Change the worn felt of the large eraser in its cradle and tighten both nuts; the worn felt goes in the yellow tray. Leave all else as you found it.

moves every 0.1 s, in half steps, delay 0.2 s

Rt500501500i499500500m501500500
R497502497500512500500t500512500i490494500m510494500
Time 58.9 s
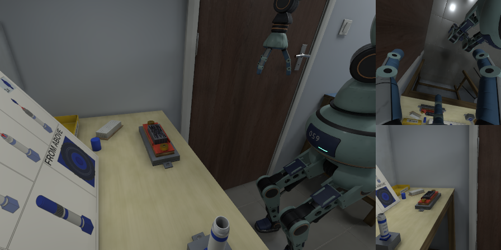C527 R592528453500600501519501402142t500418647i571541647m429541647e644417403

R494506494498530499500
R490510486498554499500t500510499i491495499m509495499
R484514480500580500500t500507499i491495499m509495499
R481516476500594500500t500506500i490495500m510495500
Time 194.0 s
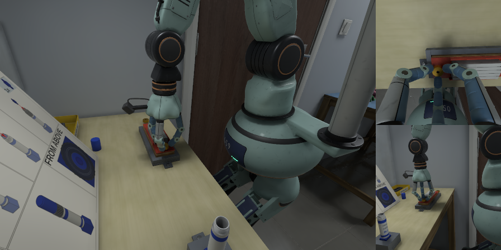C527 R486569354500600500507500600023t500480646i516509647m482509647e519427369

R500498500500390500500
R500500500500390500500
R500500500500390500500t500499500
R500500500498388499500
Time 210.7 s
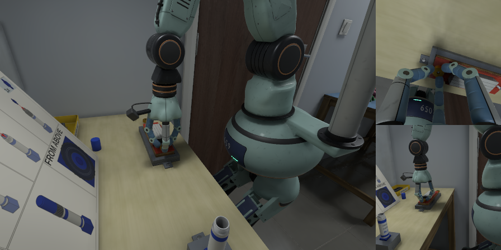C527 R486570354500600500481500598019t500482646i517506645m487510645e518428369

R499500502502518501500
R499500502500512500500t501513494i480500491m508483492
hold
Rt501513494i480501492
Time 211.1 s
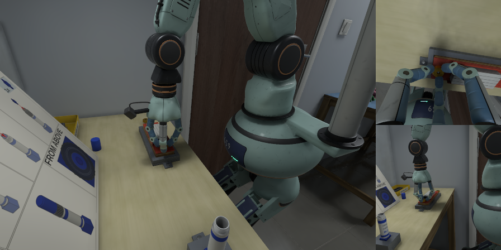C527 R486570354500600500495500600019t500482646i517506645m486510645e518428368

hold
Rt501512494i484498493m511486492
R502498501t500505498i494500498m505493497
Rt500499500i501500500m501500500
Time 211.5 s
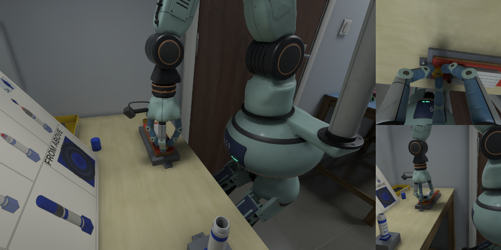C527 R486570354500600500497500600019t500482646i515506645m485510646e518428368

R502498501t500497500i503502500m498501500
R502496501t500497500i503503500m497501500
R500486500
R500472500
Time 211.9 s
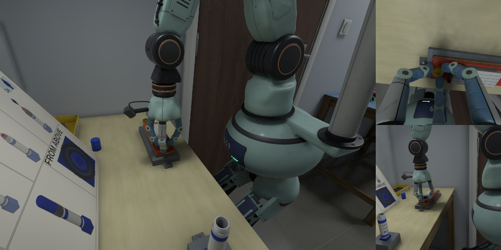C527 R486570354500600500497500600022t500480647i517506645m485512646e518428369

R493458516500488500500t500499500i501502501m498500500
R481448542500470500500t500499500i501502501
R467460569500452500500t500499500i501503501
R457482591500438500500m499500501
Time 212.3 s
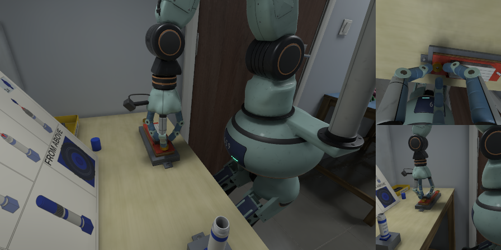C527 R486566355500600500497500600027t500478647i519508645m482512646e523425371

R453498601500430500500
R453502606500428500500m499500500
R455502607502428501500
R454502604502428501500
